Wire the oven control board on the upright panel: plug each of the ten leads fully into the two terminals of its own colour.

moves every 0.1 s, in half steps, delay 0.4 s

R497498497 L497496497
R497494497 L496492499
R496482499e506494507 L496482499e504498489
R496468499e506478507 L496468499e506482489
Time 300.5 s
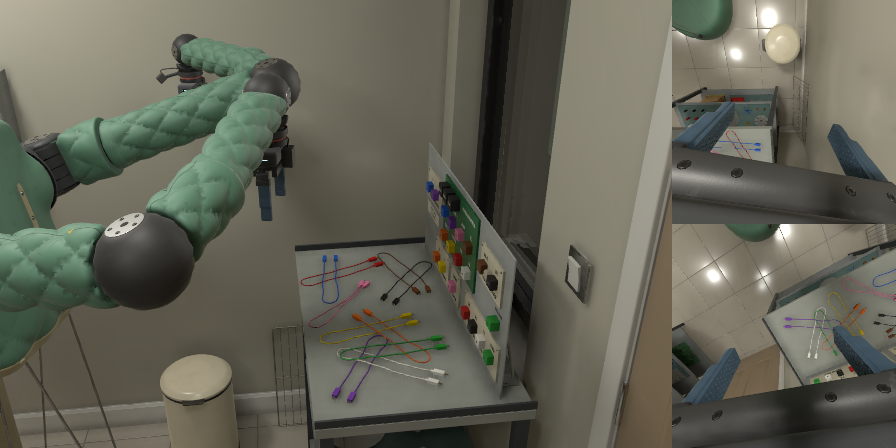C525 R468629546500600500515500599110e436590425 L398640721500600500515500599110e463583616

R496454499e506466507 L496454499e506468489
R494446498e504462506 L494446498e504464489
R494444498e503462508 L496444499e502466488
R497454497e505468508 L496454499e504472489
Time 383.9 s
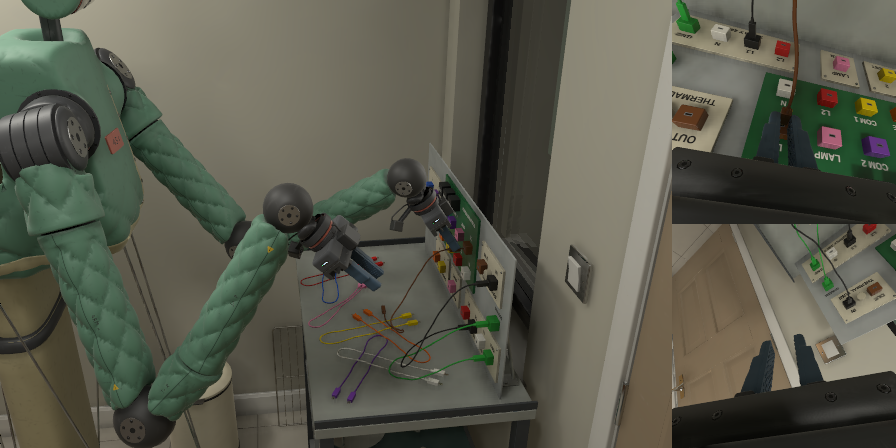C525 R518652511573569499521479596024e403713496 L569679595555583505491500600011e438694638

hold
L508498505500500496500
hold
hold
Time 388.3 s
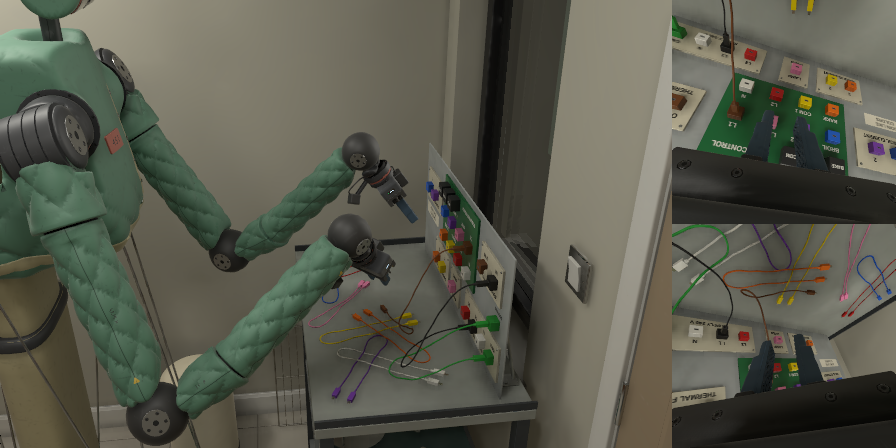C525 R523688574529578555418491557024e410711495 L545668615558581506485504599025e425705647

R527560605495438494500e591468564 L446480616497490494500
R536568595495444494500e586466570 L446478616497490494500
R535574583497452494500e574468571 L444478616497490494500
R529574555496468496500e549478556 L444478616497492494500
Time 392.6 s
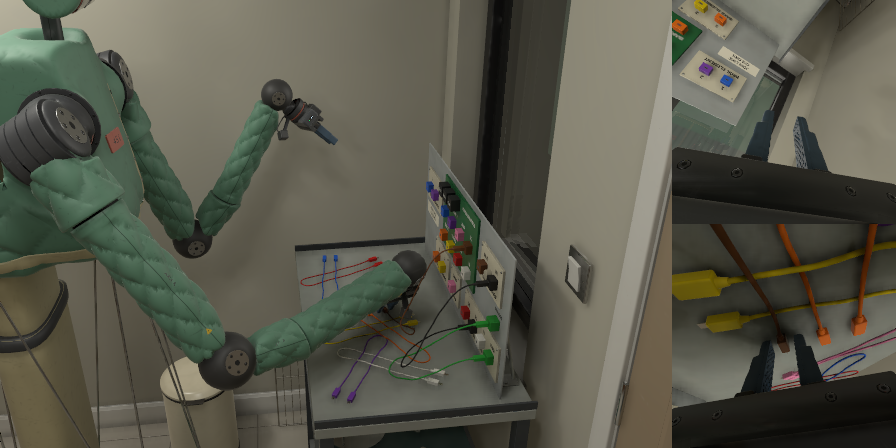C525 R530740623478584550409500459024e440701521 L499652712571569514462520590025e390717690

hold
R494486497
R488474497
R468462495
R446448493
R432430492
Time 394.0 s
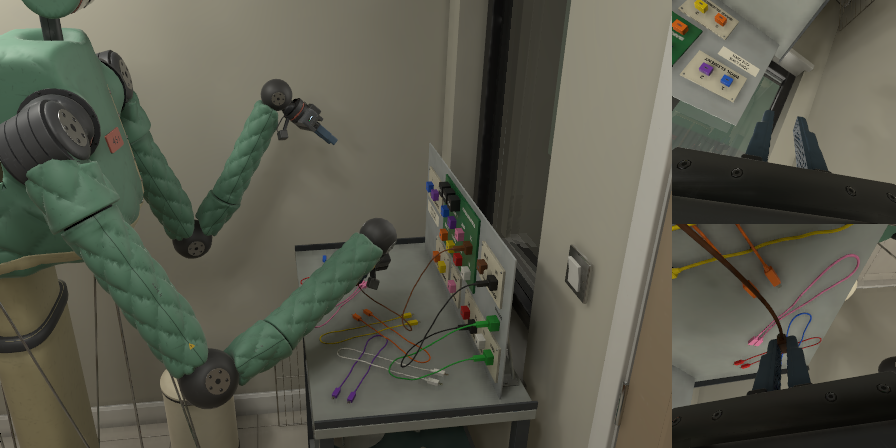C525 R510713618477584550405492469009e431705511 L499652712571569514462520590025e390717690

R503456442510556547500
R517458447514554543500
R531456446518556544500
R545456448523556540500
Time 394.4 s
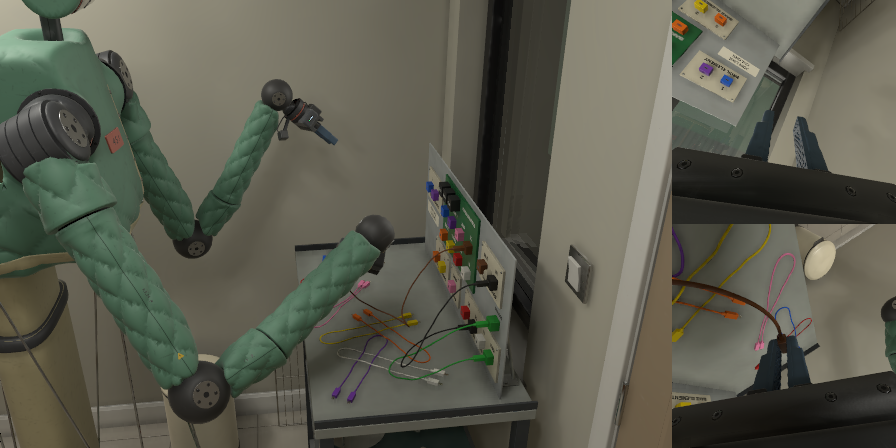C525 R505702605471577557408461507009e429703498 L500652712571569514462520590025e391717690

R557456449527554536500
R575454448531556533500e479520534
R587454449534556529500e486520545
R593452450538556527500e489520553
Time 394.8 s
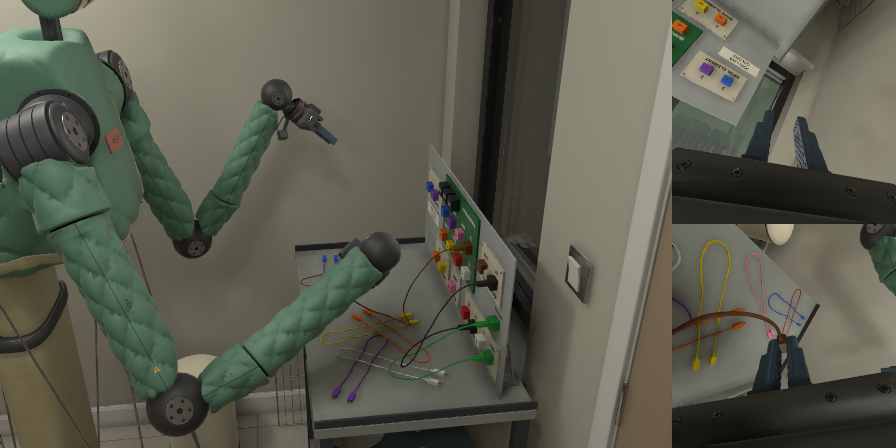C525 R508693593476561576437431535009e419707495 L499652712571569514462520590025e390717690

R593454450540556524500e491520559
R591454446543558518500e486522569
R585456447541554512500e489520575
R592476456534546507500
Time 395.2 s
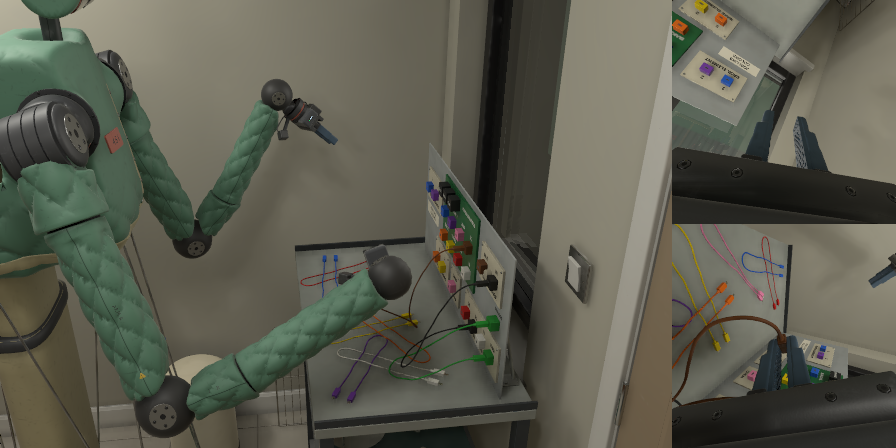C525 R524684581498538593473411536009e412711501 L499652711571569514462520590025e390717690

R603498471526534504500
R597512488514520501500
R582516503
R556510507
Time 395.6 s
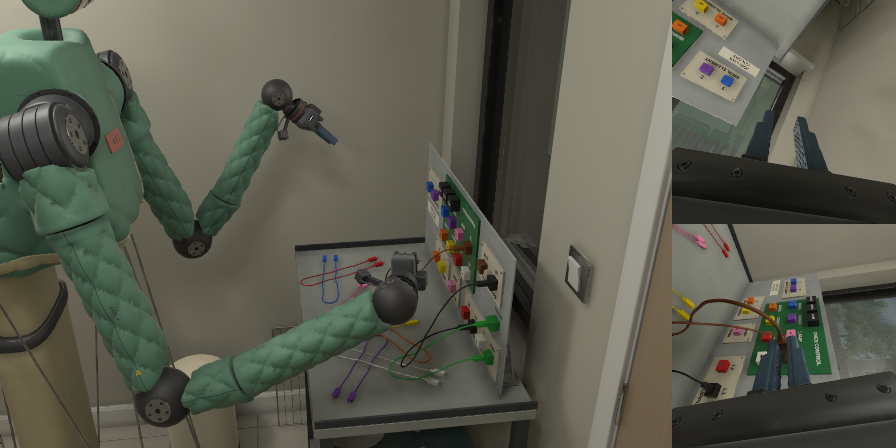C525 R544674570533510594497401512009e409716514 L499652711571569514462520590025e390717690

R534502505
R512496501
hold
hold
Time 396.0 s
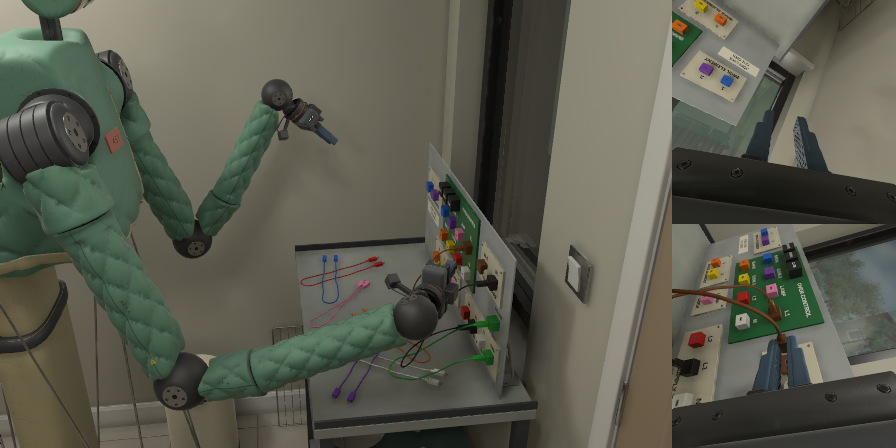C525 R564676566547500588500400499009e417714523 L500652712571569514462520590025e391717690

hold
R500498500
hold
R500498500
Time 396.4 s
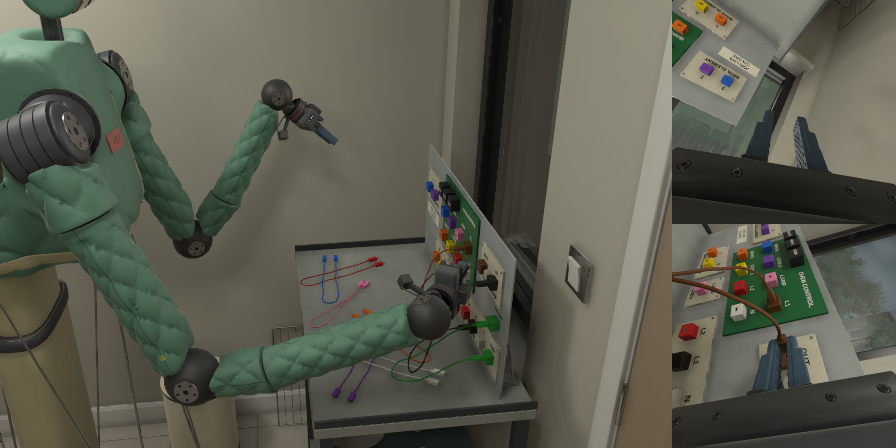C525 R569677566548500588500400500009e421712523 L499652711571569514462520590025e390717690

hold
R498498500
hold
hold
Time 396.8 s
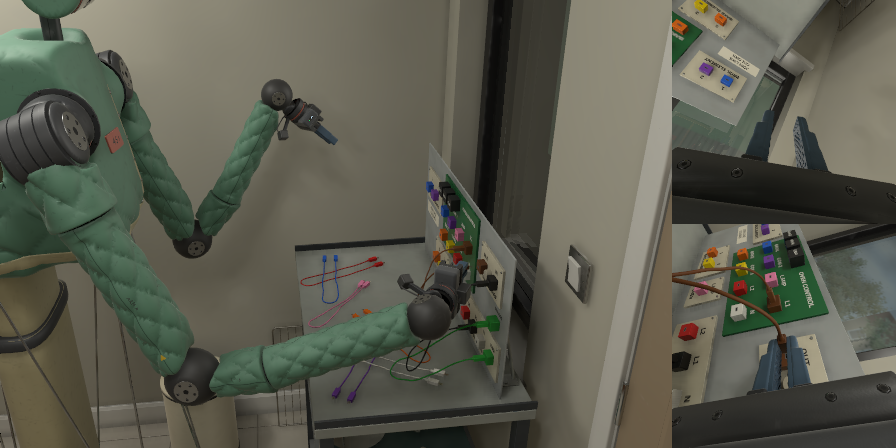C525 R569677566548500588500400500009e421712523 L500652712571569514462520590025e390717690

R498496500
R500496500
R506498501502498500500
R508500499
R510500499
R508498501
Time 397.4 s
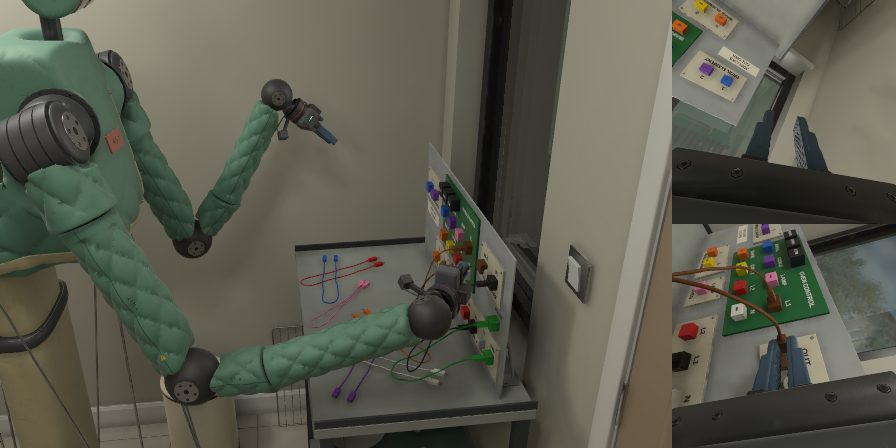C525 R569677567548500588500400500009e421712523 L499652712571569514462520590025e390717690

R508496503
R508498503500502500500
R510496503
R514496501498502500500
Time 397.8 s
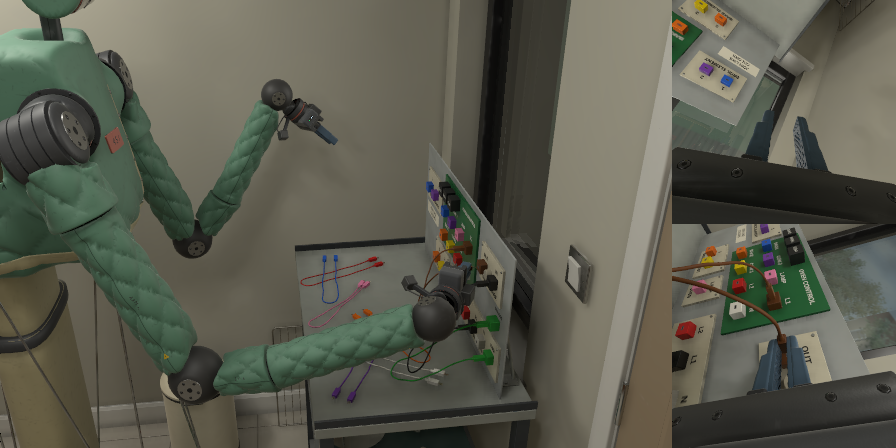C525 R571678567547500588500400499009e423711524 L500652712571569514462520590025e390717690

R520496502498504500500
R524496502
R528496502
R526496502
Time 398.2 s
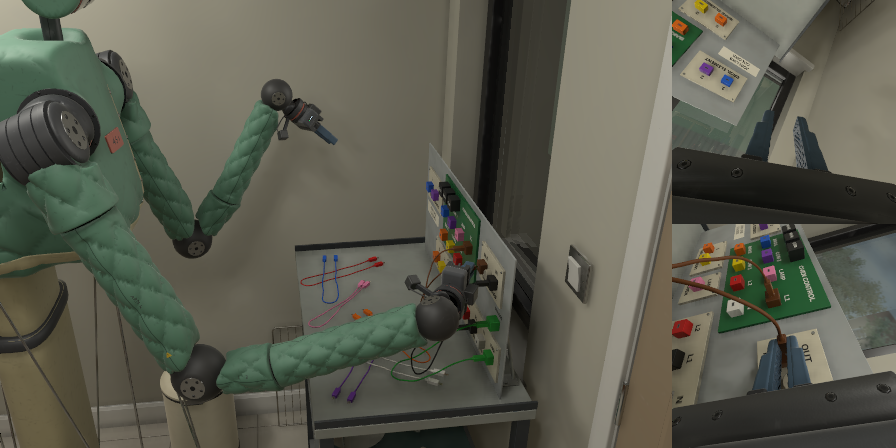C525 R573678567547500588500400499009e425711524 L499652711571569514462520590025e390717690

R522496502
R518496502
R508496501500502500500
R502496500
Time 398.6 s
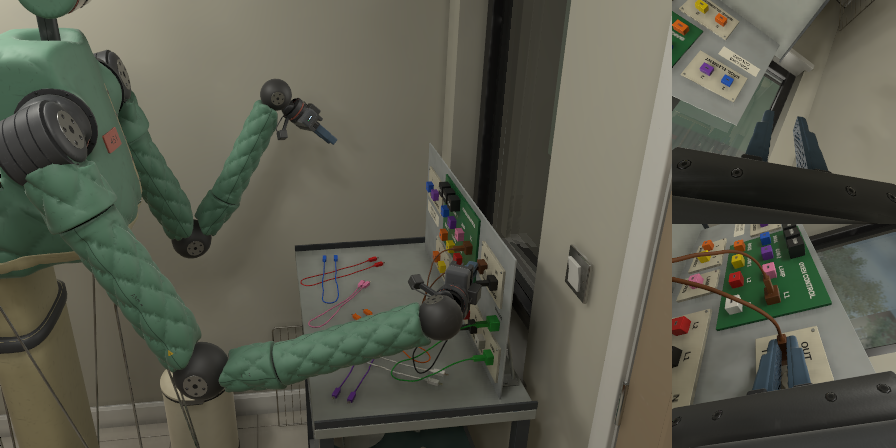C525 R574678567547500588500400500009e427710524 L499651711571569514462520590025e391717690

R496496500
R496496500498500502500
hold
hold
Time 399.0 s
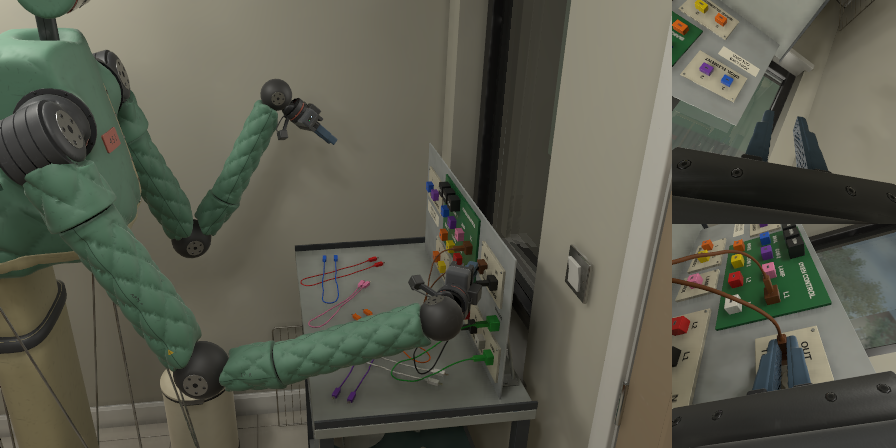C525 R574678567547499588500400499009e427710524 L499652712571569514462520590025e391717690

hold
R496496500
hold
R496496500498498500514
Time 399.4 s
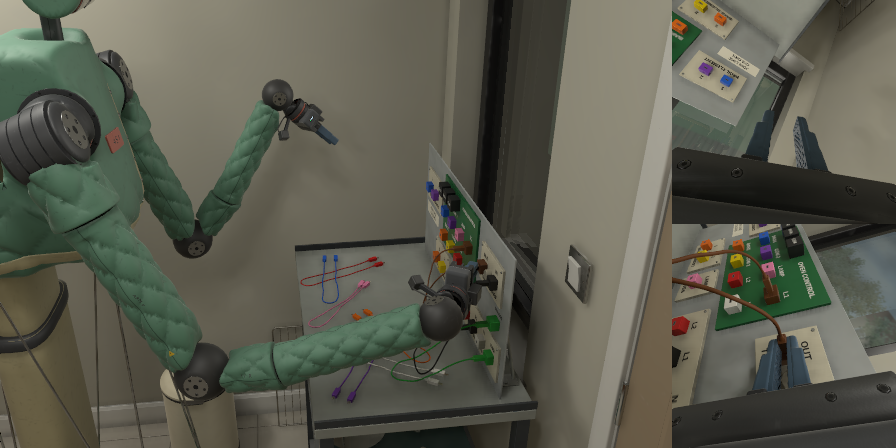C525 R574678567547499588500400499009e426710524 L500652712571569514462520590025e391717690

hold
hold
hold
hold
hold
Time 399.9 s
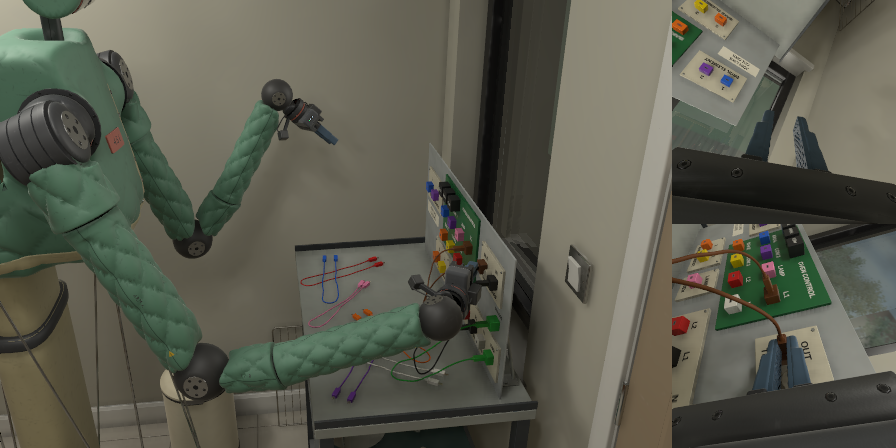C525 R574678567547500588500400500017e426710524 L500652712571569514462520590025e390717690

R496498498
R487498493
R473496488
R450498478498500500500e468514493
R426504476492500499500
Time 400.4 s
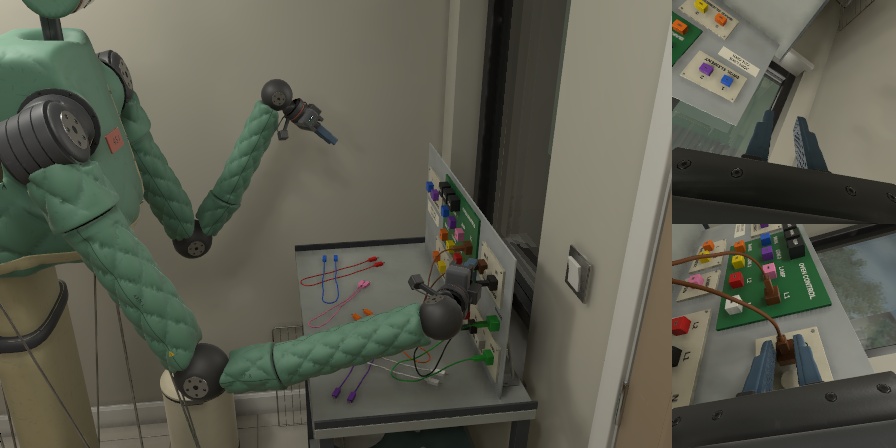C525 R574678567547500588500400500023e426710524 L499652712571569514462520590025e390717690

R406522498474496498500
R397540527454492494500
R403554558440490493500
R413562579433490490500e470500451
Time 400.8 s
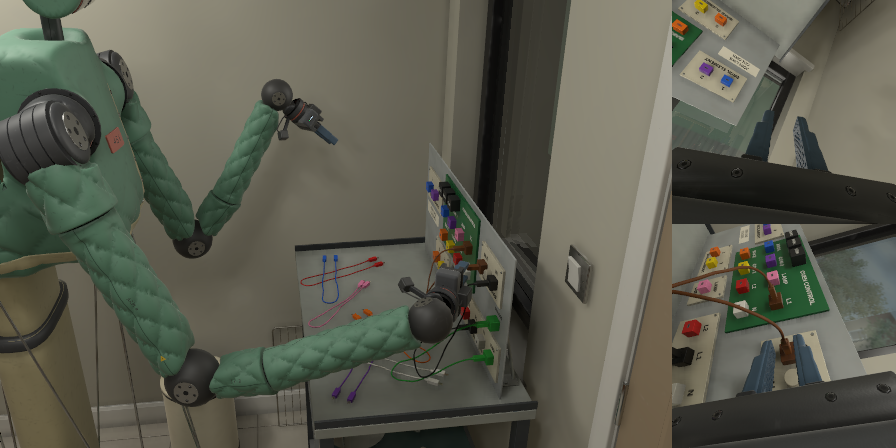C525 R569678565547501588500400501023e421712522 L500652712571569514462520590025e390717690

R422562586431490490500e489496467
R426562586429488490500e500494476
R444560587429488488500
R466558587429490484500
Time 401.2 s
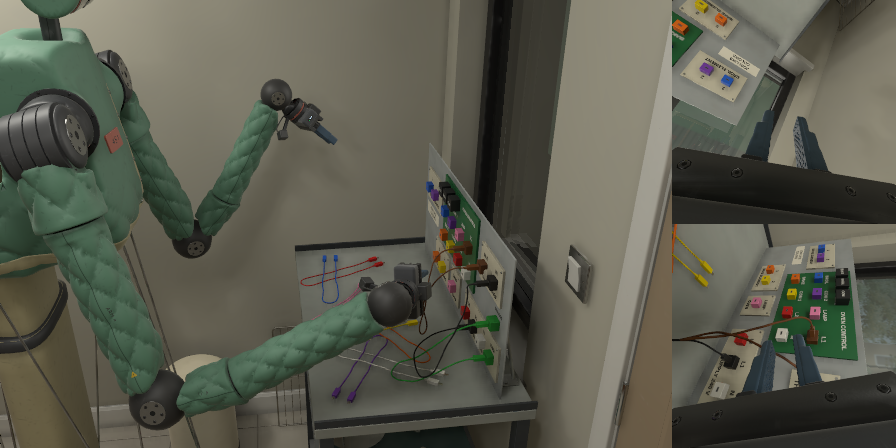C525 R546687572543531584495407537023e406716511 L499651711571569514462520590025e390717690

R482556589429490484500
R495556586429490484500
R511564579435490482500
R528572571443492483500
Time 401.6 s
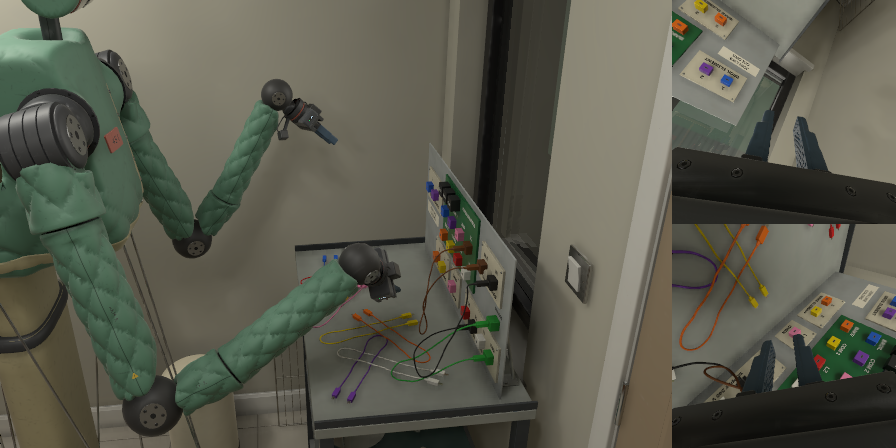C525 R534700588542563565485434573023e405715505 L499652712571569514462520590025e390717690

R540570546463494489500
R544560524482498494500
R530546505
R512528499
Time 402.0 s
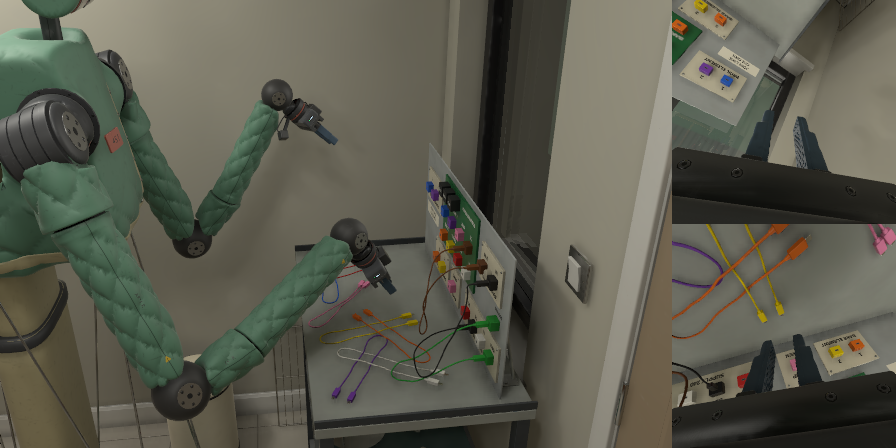C525 R533714607548582530473481594023e418712512 L500652712571569514462520590025e390717690

R500514496
hold
hold
hold
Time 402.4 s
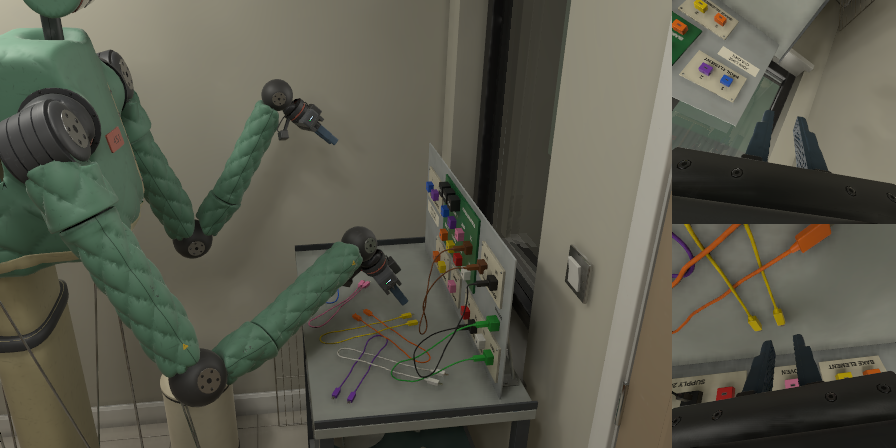C525 R542728614552584516471500596023e424710519 L500652712571569514462520590025e390717690

hold
hold
L498496496
R498496496
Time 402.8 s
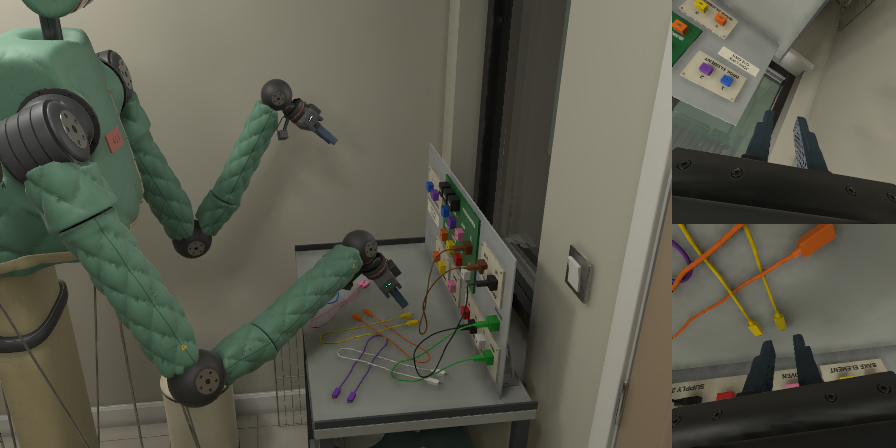C525 R542730614552584516471500596023e424710519 L499652712571569514462520590025e390717690

hold
hold
hold
R500500500500498500500
R502508500
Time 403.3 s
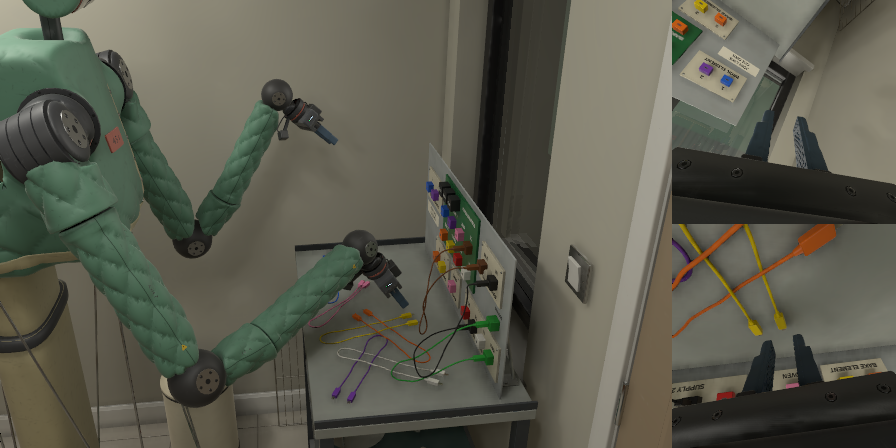C525 R542729614552584516471500596023e424710519 L500652712571569514462520590025e390717690

R506518499
R510528499500498500500
R510532501
R506530501498498500500
R502524498
